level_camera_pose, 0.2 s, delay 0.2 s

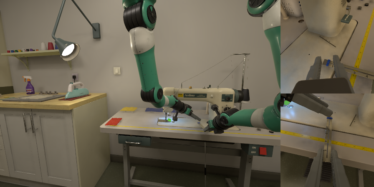R 384 327 702, 4 60 80, 100 0 -6, 15. L 377 303 826, 78 56 28, 33 0 -94, 24. Base. Camera 365, 0 15 99, 100 2 0
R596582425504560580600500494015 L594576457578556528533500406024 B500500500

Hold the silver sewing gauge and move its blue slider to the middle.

R596582425504559580600500494000 L598580457
